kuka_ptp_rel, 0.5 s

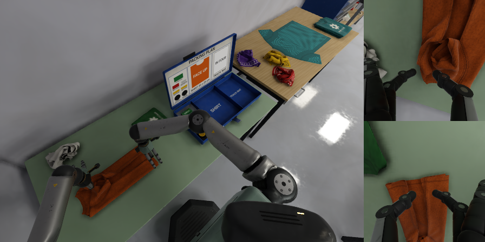R joints 96 -1 -116 62 -70 19 -26, 605 -3 87, -2 0 -100, -100 -1 2, 32, tips 0 -26 145, 23 103 129, 0 24 146, -23 103 129. L joints 99 41 -114 77 -64 -1 128, 675 336 111, 25 6 -97, -97 -1 -25, 33, tips 0 26 145, 23 -98 133, 0 -24 147, -23 -103 129. Torso joints 742. Base. Camera 213 91 1053, 38 -35 -85, -65 -76 3

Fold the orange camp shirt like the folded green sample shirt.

R: PTP_REL {A1 0.77, A2 1.05, A3 0.77, A4 2.38, A5 -0.14, A6 -1.28, A7 1.12}
R: GRIP(32.6)
L: PTP_REL {A1 0.67, A2 0.24, A3 0.43, A4 0.51, A5 -0.94, A6 0.11, A7 0.15}
L: GRIP(33.1)
